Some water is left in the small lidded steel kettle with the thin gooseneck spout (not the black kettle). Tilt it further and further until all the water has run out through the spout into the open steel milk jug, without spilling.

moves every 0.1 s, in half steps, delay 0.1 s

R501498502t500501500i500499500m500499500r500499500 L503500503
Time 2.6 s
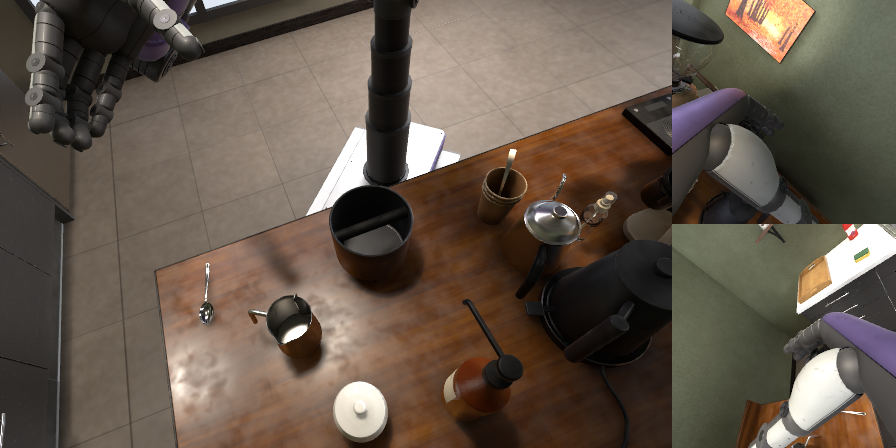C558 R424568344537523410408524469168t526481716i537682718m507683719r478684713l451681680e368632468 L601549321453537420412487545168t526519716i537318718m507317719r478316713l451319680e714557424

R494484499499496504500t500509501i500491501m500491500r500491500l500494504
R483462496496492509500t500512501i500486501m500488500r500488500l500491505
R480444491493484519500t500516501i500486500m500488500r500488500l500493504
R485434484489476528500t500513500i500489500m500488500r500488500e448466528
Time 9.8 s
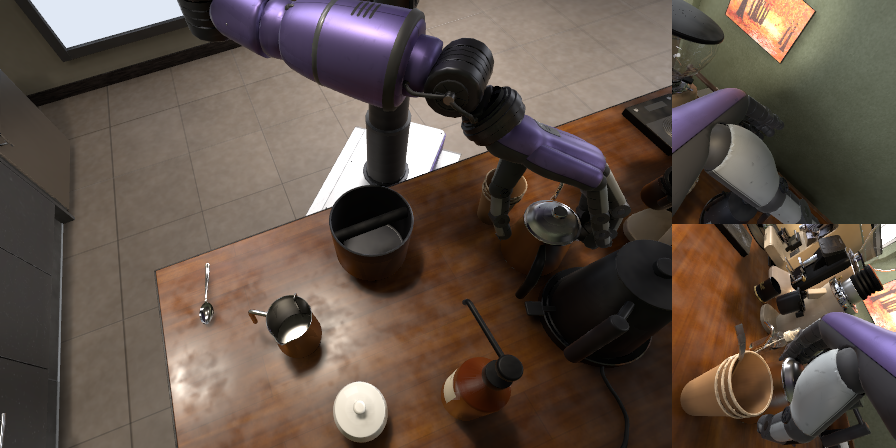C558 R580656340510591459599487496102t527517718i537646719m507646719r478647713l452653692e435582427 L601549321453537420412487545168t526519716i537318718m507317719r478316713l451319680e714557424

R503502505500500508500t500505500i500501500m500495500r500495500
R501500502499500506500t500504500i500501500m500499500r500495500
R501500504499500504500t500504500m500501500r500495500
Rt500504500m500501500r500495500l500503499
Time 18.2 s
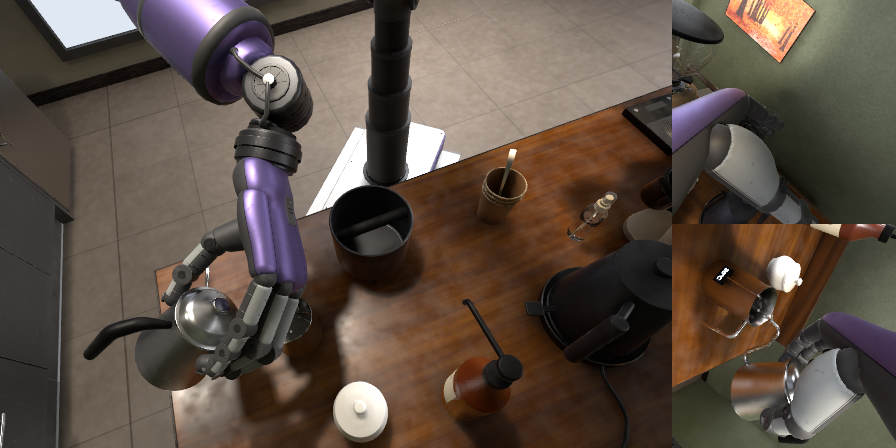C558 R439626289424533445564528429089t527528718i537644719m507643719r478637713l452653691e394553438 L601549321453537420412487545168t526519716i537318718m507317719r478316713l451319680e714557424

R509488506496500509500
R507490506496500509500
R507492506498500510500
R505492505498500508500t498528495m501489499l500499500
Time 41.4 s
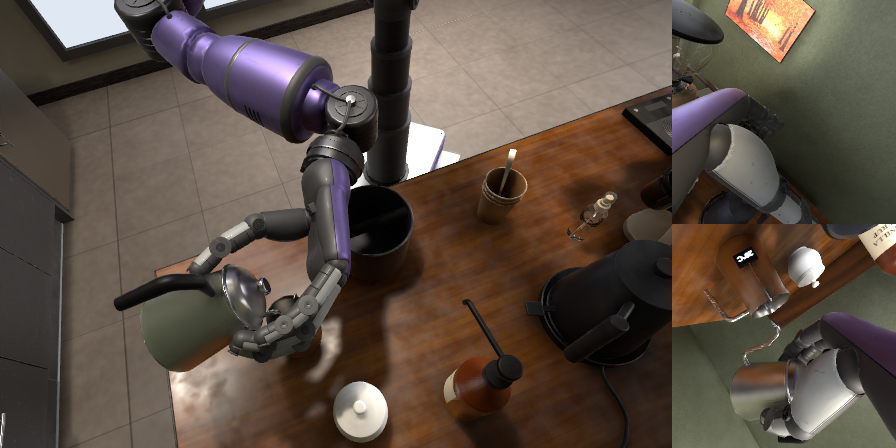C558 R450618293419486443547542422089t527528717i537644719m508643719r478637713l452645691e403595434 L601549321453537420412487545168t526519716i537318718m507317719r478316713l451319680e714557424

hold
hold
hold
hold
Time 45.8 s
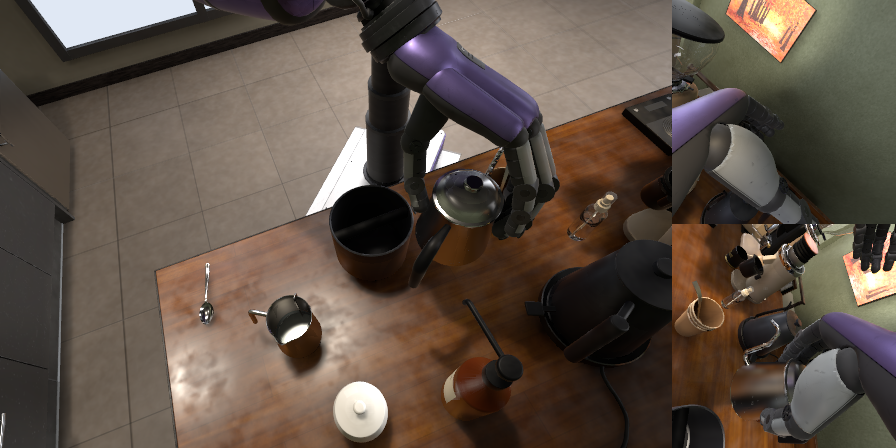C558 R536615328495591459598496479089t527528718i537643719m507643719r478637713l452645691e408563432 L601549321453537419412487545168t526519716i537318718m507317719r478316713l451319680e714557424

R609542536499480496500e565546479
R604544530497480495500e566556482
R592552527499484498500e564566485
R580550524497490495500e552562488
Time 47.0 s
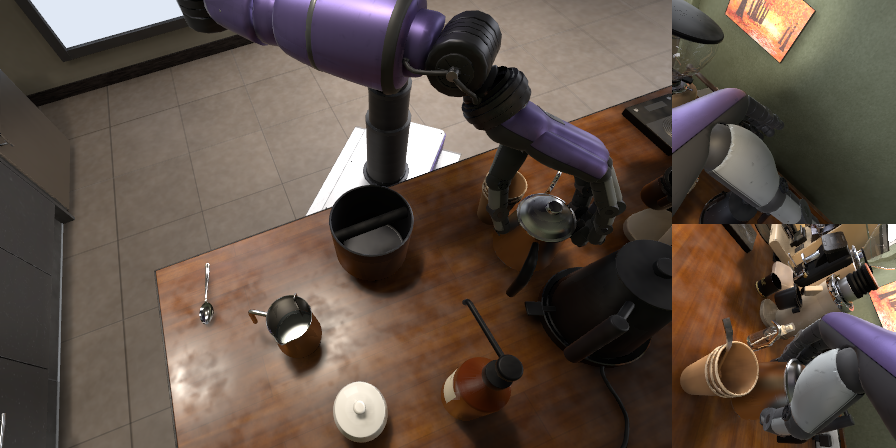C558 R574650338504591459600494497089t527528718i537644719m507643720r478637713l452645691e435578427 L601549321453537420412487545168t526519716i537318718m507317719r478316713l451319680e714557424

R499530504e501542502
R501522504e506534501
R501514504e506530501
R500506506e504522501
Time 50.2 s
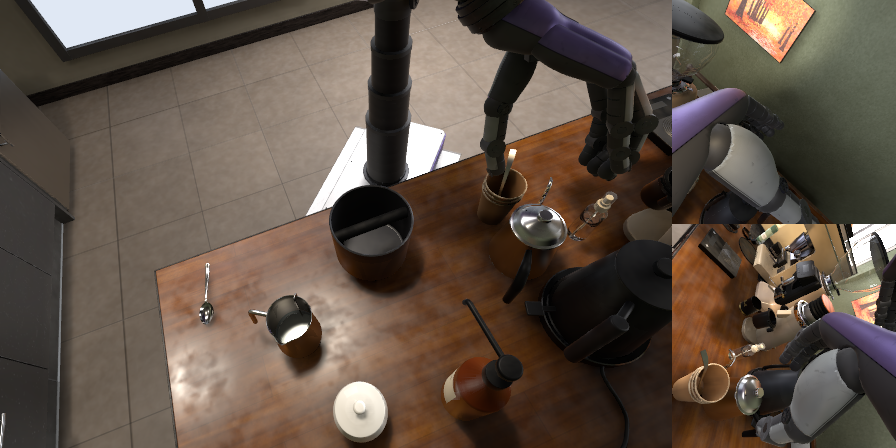C558 R568616349506591458600492497113t527512718i537651719m507651719r478652713l453651692e425556429 L601549321453537420412487545168t526519716i537318718m507317719r478316713l451319680e714557424

hold
hold
hold
hold
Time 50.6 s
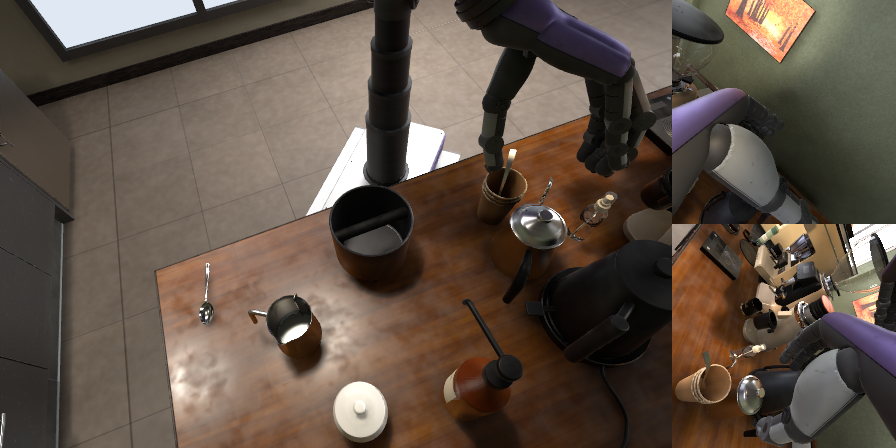C558 R568616349506591459600493497113t527512718i537651719m507651719r478652713l453651692e424555429 L601549321453537420412486545168t526519716i537318718m507317719r478316713l451319680e714557424

R500498502
R500500502
hold
hold
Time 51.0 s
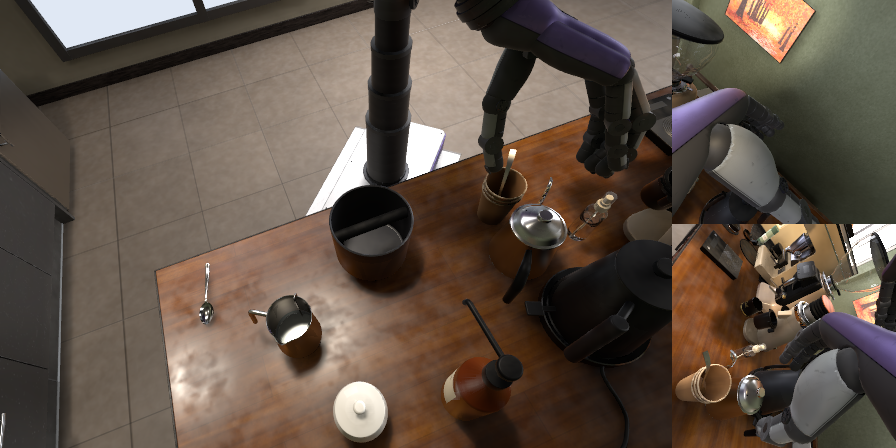C558 R568616349505591459600493497113t527512718i537651719m507651719r478652713l453651692e424555429 L601549321453537420412487545168t526519716i537318718m507317719r478316713l451319680e714557424

hold
hold
hold
hold
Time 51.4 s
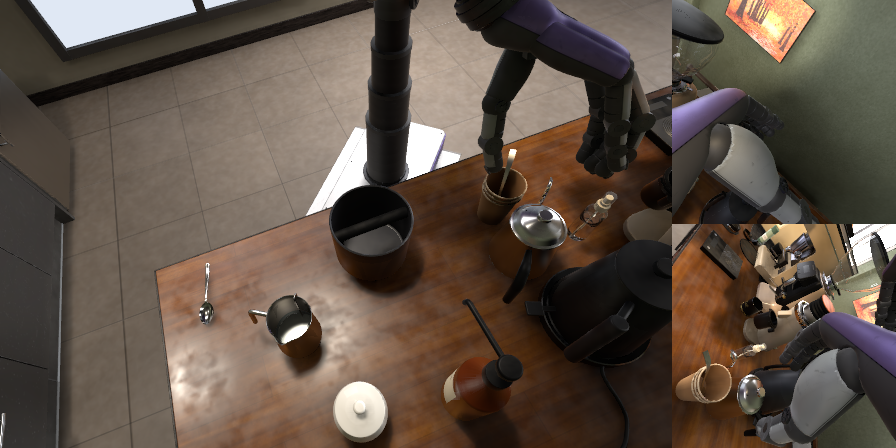C558 R568616349505591459600493497113t527512718i537651719m507651719r478652713l453651692e424555429 L601549321453537420412487545168t526519716i537318718m507317719r478316713l451319680e714557424

hold
hold
hold
hold
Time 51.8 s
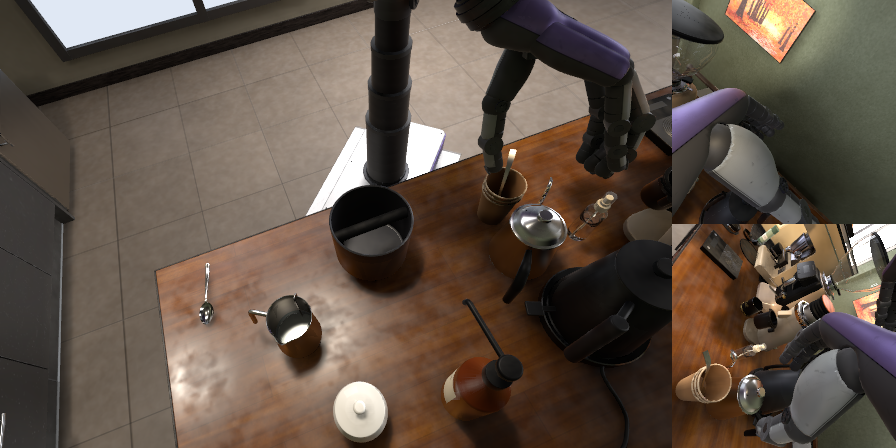C558 R568616349505591459600493497113t527512718i537651719m507651719r478652713l453651692e424555429 L601549321453537420412487545168t526519716i537318718m507317719r478316713l451319680e714557424

hold
hold
hold
hold
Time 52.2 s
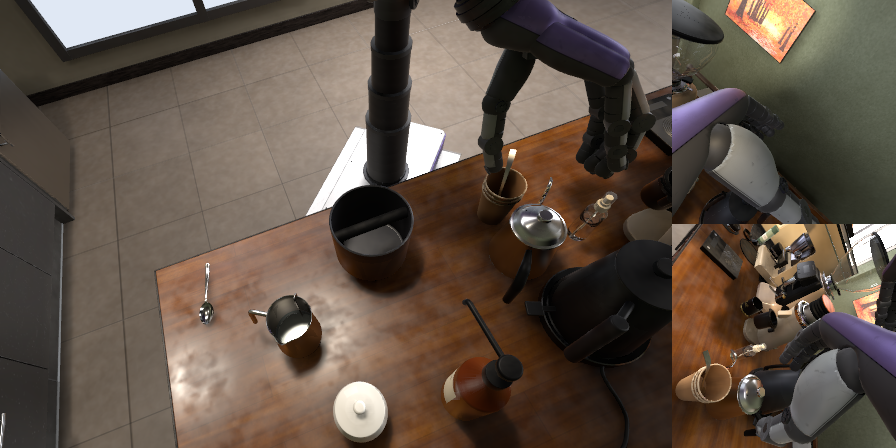C558 R568616349505591459600493497113t527512718i537651719m507651719r478652713l453651692e424555429 L601549321453537420412487545168t526519716i537318718m507317719r478316713l451319680e714557424

hold
hold
hold
hold
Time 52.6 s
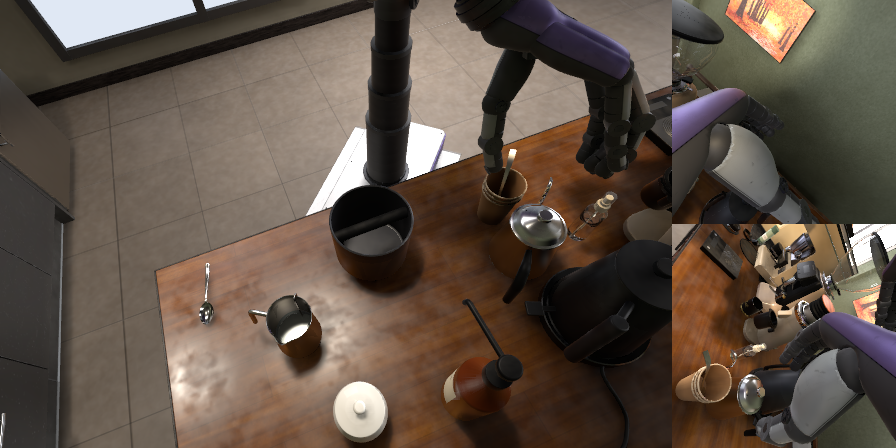C558 R568616349505591459600493497113t527512718i537651719m507651719r478652713l453651692e424555429 L601549321453537420412487545168t526519716i537318718m507317719r478316713l451319680e714557424

hold
hold
hold
hold
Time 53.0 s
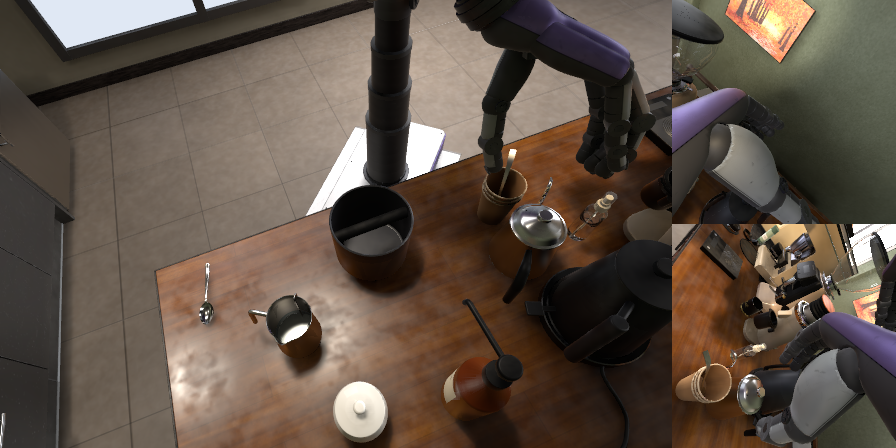C558 R568616349505591459600493497113t527512718i537651719m507651719r478652713l453651692e424555429 L601549321453537420412487545168t526519716i537318718m507317719r478316713l451319680e714557424

done
